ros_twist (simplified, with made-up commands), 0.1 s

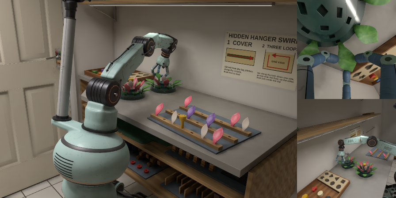R 651 174 78, 4 37 -93, -15 92 36, 39, tips 0 -27 133, 25 13 133, -23 13 133. Base. Camera -830 -818 499, 77 55 -32, 59 -81 2

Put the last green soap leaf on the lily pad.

twist: {linear: {x: 0.009, y: -0.010, z: -0.021}, angular: {x: 0.00, y: 0.00, z: 0.00}}
gripper: {position: 0.024}
thumb: {thumb_x: 0.000, thumb_y: 0.000, thumb_z: 0.000}
index: {index_x: 0.000, index_y: 0.000, index_z: 0.000}
middle: {middle_x: 0.000, middle_y: 0.000, middle_z: 0.000}
cmd_vel: {linear: {x: 0.000, y: 0.000}, angular: {z: 0.00}}
